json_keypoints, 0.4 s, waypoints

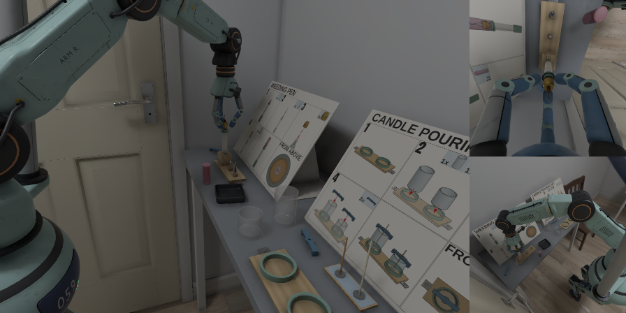R 377 473 973, -1 0 -100, -99 17 1, 27, tips 0 -21 146, 18 11 147, -18 11 147. Base. Camera 336 -452 1230, 7 92 -38, 100 -7 1
{"arm": {"points": [377.5, 473.0, 1092.8, 399.7, 469.2, 972.7, 353.9, 477.2, 973.0], "thumb": [0.0, -21.3, 146.5], "index": [18.5, 11.0, 146.8], "middle": [-18.1, 10.6, 146.8]}, "base": [0.0, 0.0, 0.000]}

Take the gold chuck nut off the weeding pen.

{"arm": {"points": [377.9, 473.1, 1093.5, 386.9, 453.1, 973.4, 366.1, 493.7, 973.7], "thumb": [0.0, -20.5, 146.7], "index": [17.7, 10.6, 146.2], "middle": [-18.2, 10.6, 146.9]}, "base": [0.3, 0.3, 0.000]}
